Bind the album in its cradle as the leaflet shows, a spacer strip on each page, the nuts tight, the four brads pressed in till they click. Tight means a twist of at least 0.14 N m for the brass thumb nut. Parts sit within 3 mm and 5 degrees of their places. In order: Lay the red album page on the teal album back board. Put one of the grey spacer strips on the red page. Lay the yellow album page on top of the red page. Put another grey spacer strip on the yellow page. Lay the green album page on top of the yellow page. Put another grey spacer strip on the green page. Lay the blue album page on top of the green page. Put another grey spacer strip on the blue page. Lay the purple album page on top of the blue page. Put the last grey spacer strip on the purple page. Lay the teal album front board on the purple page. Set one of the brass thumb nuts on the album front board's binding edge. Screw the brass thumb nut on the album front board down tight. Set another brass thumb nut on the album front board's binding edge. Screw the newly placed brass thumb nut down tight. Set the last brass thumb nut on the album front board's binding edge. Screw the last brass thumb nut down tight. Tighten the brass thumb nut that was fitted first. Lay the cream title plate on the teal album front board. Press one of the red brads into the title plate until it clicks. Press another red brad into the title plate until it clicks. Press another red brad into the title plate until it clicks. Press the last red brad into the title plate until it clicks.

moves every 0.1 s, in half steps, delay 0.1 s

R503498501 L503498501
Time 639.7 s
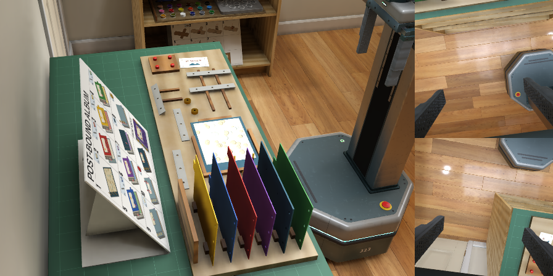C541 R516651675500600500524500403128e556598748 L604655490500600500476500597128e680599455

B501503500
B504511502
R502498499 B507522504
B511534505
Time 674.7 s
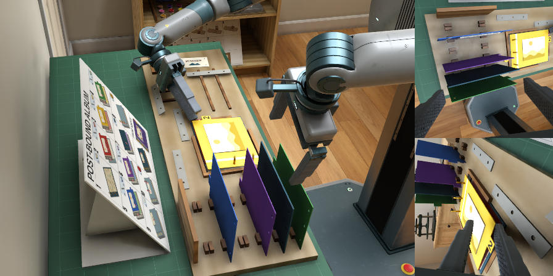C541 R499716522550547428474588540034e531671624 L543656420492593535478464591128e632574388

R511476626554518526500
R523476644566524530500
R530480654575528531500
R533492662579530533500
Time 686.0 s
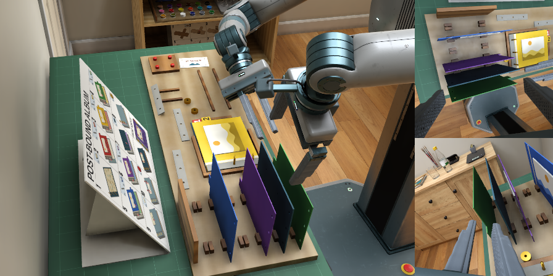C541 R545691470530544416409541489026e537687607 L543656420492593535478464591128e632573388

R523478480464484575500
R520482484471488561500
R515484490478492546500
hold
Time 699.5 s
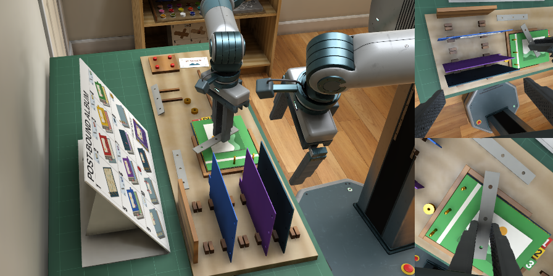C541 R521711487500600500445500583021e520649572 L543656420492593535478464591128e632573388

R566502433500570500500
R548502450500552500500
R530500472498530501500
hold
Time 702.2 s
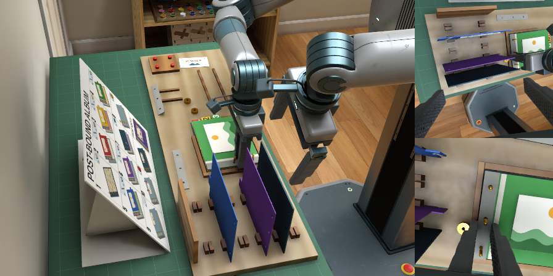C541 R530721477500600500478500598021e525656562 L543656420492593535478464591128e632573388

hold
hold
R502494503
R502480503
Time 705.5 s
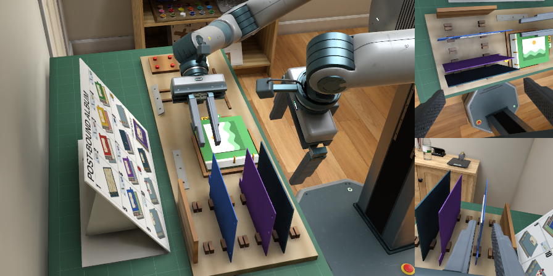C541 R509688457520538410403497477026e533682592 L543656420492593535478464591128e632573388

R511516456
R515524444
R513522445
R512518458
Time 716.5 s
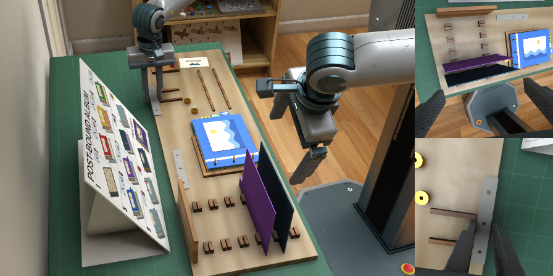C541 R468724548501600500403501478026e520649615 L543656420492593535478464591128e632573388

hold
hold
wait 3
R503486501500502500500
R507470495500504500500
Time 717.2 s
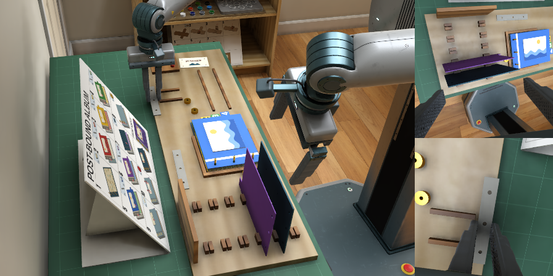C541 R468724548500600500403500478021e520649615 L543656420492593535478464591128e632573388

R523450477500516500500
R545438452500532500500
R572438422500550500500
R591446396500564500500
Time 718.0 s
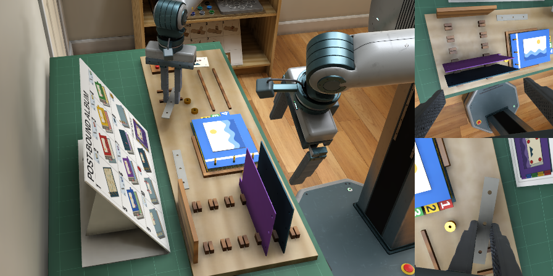C541 R487711524499600500404499528021e518648602 L543656420492593535478464591128e632573388

R613498372499582498500
R613500372500584500500
R613502372500584500500
R613504372500584500500
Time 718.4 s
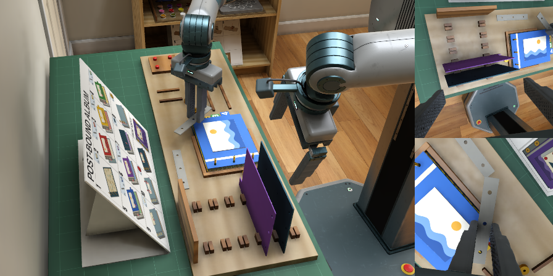C541 R504711504500600500426500567021e519653585 L543656420492593535478464591128e632573388

R611504376500580500500e525512377
R604502383498576501500e528506382
R585500405498562501500
R564500430497546499500
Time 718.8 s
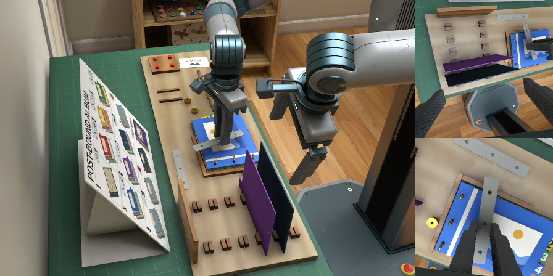C541 R521712484500600501461499592021e523655566 L543656420492593535478464591128e632573388

R538500460497528499500
hold
R507498495
hold
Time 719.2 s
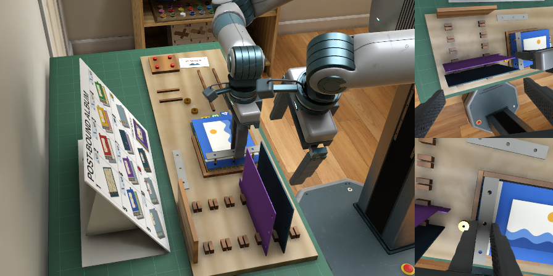C541 R527712477500600500476500597021e525656561 L543656420492593535478464591128e632573388

hold
hold
R504502502502502499500
R504504502
R504506502502502499500
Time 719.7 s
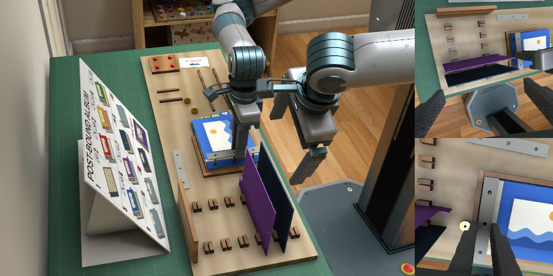C541 R527712477500600500477500597021e525656561 L543656420492593535478464591128e632573388

R504506502
R504506502
R502508503
R502512503
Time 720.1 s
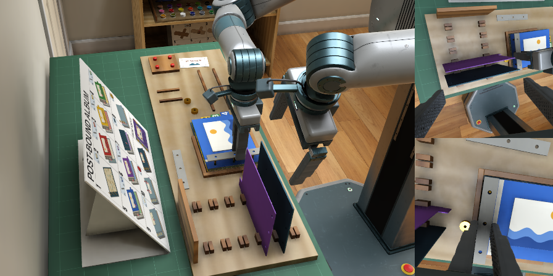C541 R528713477501600501478500597021e525656561 L543656420492593535478464591128e632573388

R501518502
R501526502
R501532502
R501524502
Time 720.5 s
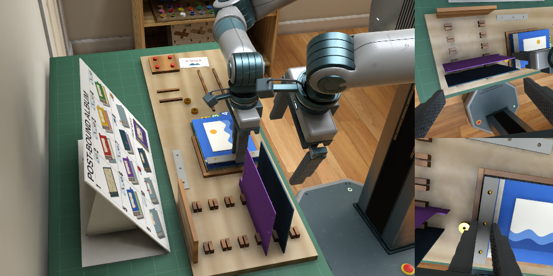C541 R528717477501600501477500597021e526658561 L543656420492593535478464591128e632573388

hold
hold
hold
hold
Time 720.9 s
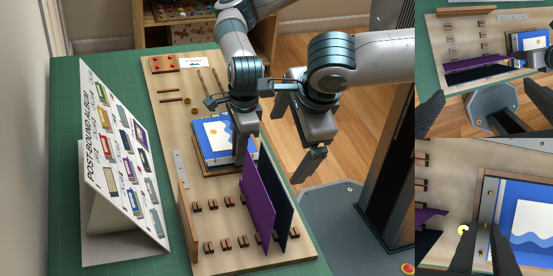C541 R528718476501600501477499597021e526658561 L543656420492593535478464591128e632573388

R501502504
R501494504
R501478504
R502464503
R502460503
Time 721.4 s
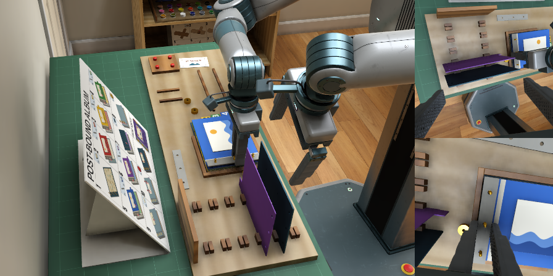C541 R528717476501600501477500597021e526658561 L543656420492593535478464591128e632573388

R502468503
R501480502
hold
hold
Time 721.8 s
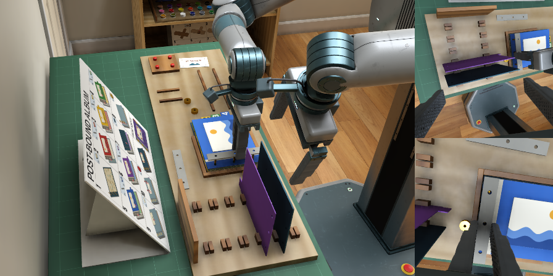C541 R528712477500600501478500597021e525655561 L543656420492593535478464591128e632573388

hold
hold
R502502503499502498500
R502506503
R502510503
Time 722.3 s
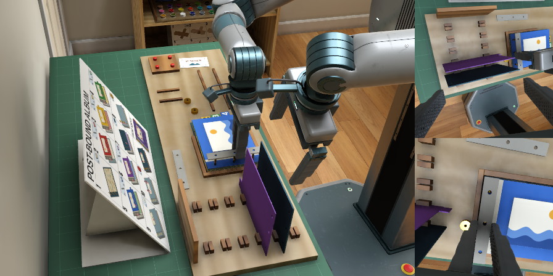C541 R528712477501600500478500598021e525656561 L543656420492593535478464591128e632573388

R502512503
R502516503
R502520503
R501528504
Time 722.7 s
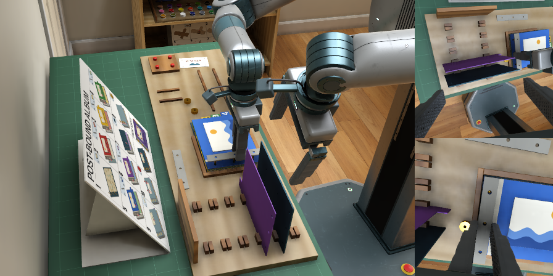C541 R528714477501600500478500598021e526657561 L543656420492593535478464591128e632573388

R501532504
R499524503
hold
R501508502499500498500
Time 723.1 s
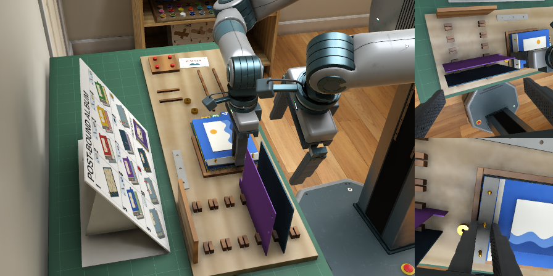C541 R528718477501600500478500598021e526659562 L543656420492593535478464591128e632573388

hold
hold
hold
R502496503
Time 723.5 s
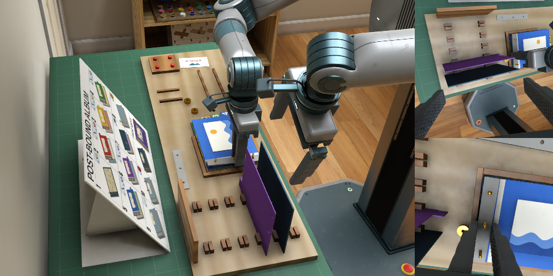C541 R528719477501600500478501598021e526659562 L543656420492593535478464591128e632573388

R502486503
R502472503
R501458502
R502460503
R502468503
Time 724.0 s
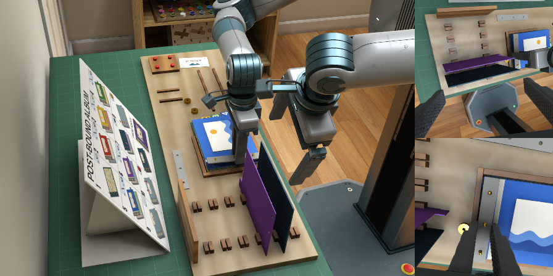C541 R528715477502600500478501598021e525657562 L543656420492593535478464591128e632573388

R502480503
hold
hold
hold
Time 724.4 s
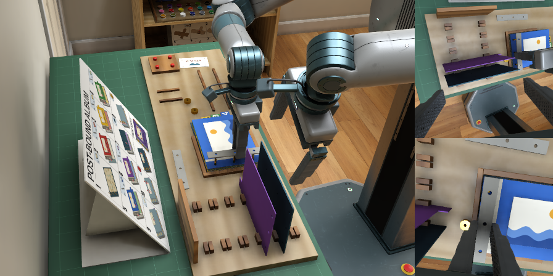C541 R528712477502600500478501598021e525656561 L543656420492593535478464591128e632573388

R501502502503500493500
R500506500505500489500
R500510500505500489500
R501514502
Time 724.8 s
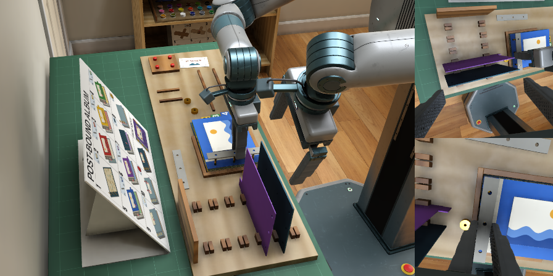C541 R528713477506600502478500598021e525656560 L543656420492593535478464591128e632573388

R502516503
R502520503
R501526504
R501532502
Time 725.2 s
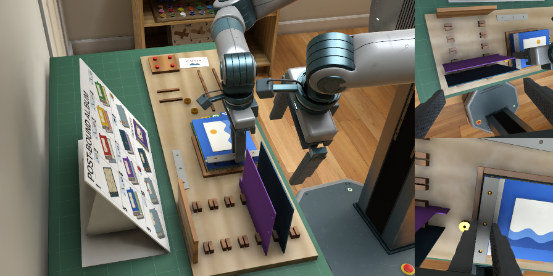C541 R528716477507600502478499598021e526657560 L543656420492593535478464591128e632573388

R501524502
hold
hold
hold
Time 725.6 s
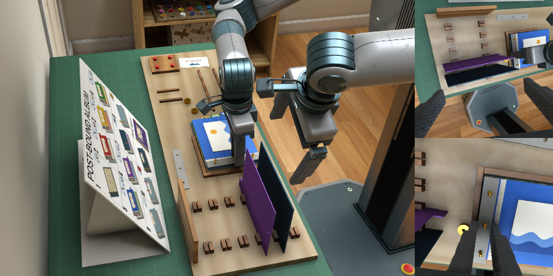C541 R528719477508600502478499598021e527658560 L543656420492593535478464591128e632573388

hold
R501498502
R501488502
R501474502
R502460503
R501458504
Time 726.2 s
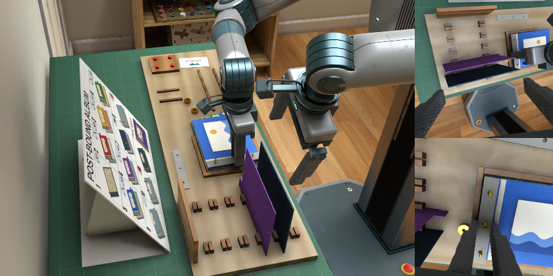C541 R528717476507600502478499598021e526657560 L543656420492593535478464591128e632573388

R501468504
R501480502
R501490502
hold
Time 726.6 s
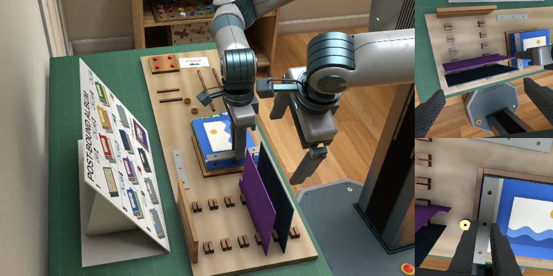C541 R528712477507600502478499598021e525655560 L543656420492593535478464591128e632573388

hold
R502502503498500504500
R502506503496498508500
R501510504
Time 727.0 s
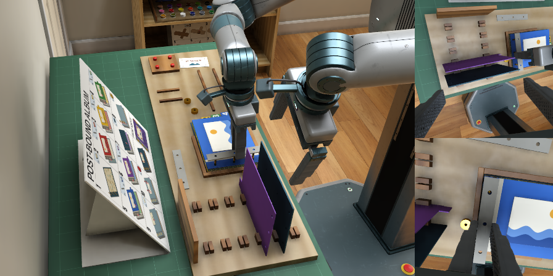C541 R528712477505600502478500598021e525655560 L543656420492593535478464591128e632573388

R501512504
R502516503499500503500
R501520502
R501528502
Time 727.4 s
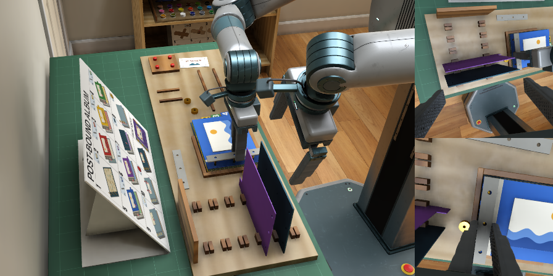C541 R528715477503600501478500597021e525657561 L543656420492593535478464591128e632573388

R502532503
R502524503
hold
hold
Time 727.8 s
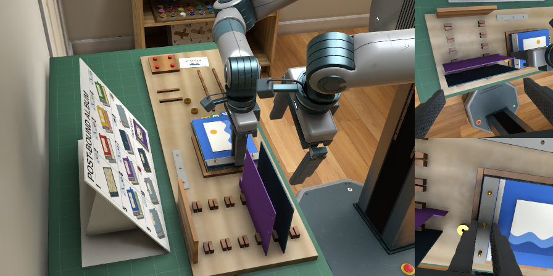C541 R528718477503600501478500597021e526658561 L543656420492593535478464591128e632573388

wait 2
R501502502
R501492502
R501478502
R501464502
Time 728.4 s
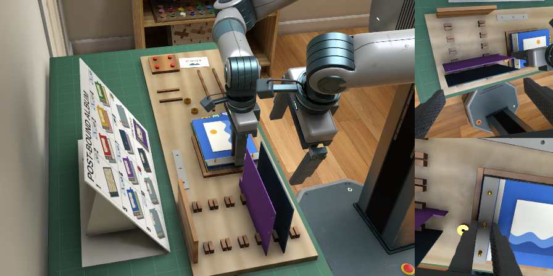C541 R528718477503600501478500597021e526658561 L543656420492593535478464591128e632573388

R502460503
R503468505
R502480503
hold
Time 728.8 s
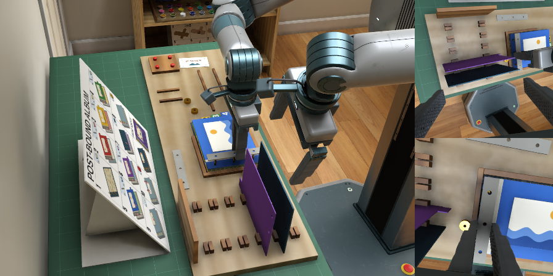C541 R528712477503600501478500597021e525655561 L543656420492593535478464591128e632573388

hold
hold
hold
R502502503
R501506502499500498500
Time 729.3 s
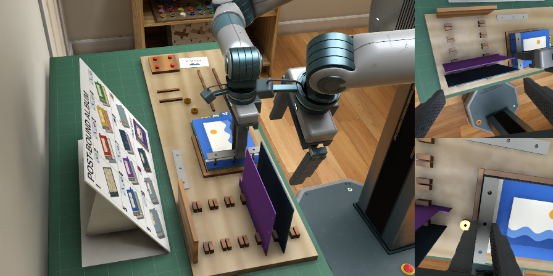C541 R528712477503600501478500597021e525655561 L543656420492593535478464591128e632573388

R501510502
R501514502
R501516502
R502520503
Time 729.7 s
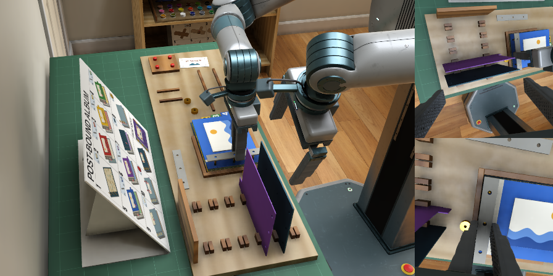C541 R528714476504600501478500597021e525656561 L543656420492593535478464591128e632573388

R502518503
R502514503
R499508503
hold
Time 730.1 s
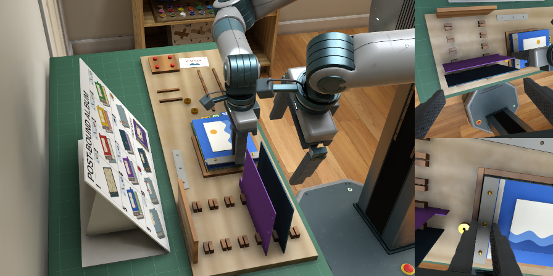C541 R528717477504600501478500597021e526658561 L543656420492593535478464591128e632573388

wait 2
R504498502
R504500502
hold
R502504503
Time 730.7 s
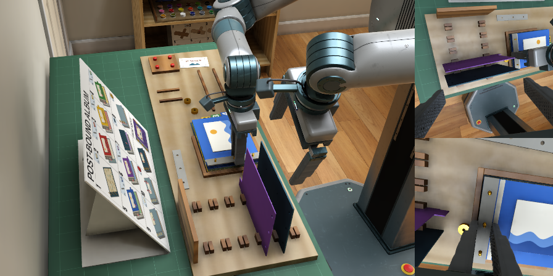C541 R528717477504600501478500597021e526658561 L543656420492593535478464591128e632573388

R501508502
R501512502
hold
hold
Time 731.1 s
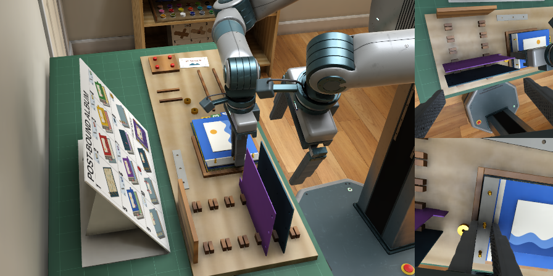C541 R528719476504600501478500597021e526659561 L543656420492593535478464591128e632573388

R502500503
R502500503
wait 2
R502500503500500500510
R502500503500500500508
